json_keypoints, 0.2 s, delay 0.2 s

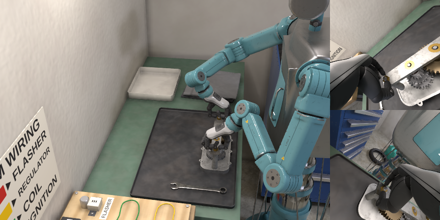R 340 -102 108, 0 0 -100, -99 13 0, 10, tips 17 29 106, 18 64 108, 6 43 74. L 340 108 108, -1 0 -100, -99 -14 1, 10, tips 18 -29 106, 17 -65 108, 6 -44 74. Base. Camera 291 1300 1089, 17 -82 -56, -98 -18 -3
{"right": {"points": [339.4, -102.0, 227.6, 354.9, -104.2, 107.6, 325.0, -100.1, 107.5], "thumb": [17.3, 28.7, 106.1], "index": [18.0, 64.2, 108.0], "middle": [6.2, 43.5, 73.8]}, "left": {"points": [341.1, 108.4, 227.7, 325.0, 106.0, 107.9, 354.7, 110.1, 107.5], "thumb": [18.0, -29.3, 106.1], "index": [17.5, -65.0, 107.5], "middle": [6.5, -43.6, 73.7]}, "base": [0.0, 0.0, 0.000]}

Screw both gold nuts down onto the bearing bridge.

{"right": {"points": [340.4, -100.9, 227.6, 351.5, -104.8, 107.6, 329.0, -99.7, 107.6], "thumb": [17.3, 33.6, 106.1], "index": [18.0, 59.3, 108.0], "middle": [6.2, 43.6, 73.5]}, "left": {"points": [340.1, 107.3, 226.1, 327.1, 107.3, 106.2, 352.6, 108.7, 106.1], "thumb": [17.8, -32.6, 105.6], "index": [18.1, -61.0, 107.6], "middle": [6.4, -43.7, 73.9]}, "base": [0.1, 0.0, 0.000]}
